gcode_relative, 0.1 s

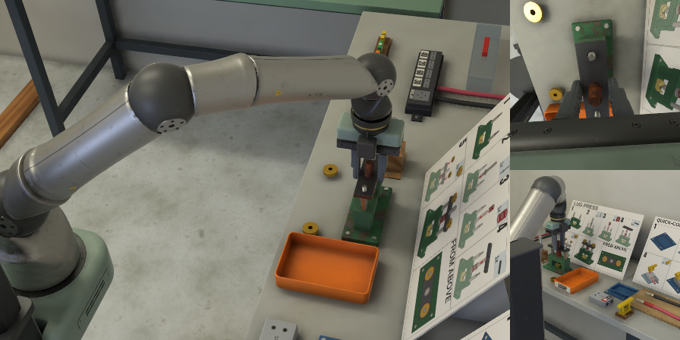R 324 -554 120, 0 0 -100, 1 -100 0, 34. Base. Camera -672 -725 1132, 66 26 -70, 29 -95 -8

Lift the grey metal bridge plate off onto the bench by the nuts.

G91 G1 X0.0 Y0.1 Z13.5 A0.0 B0.0 C0.0 S0.0
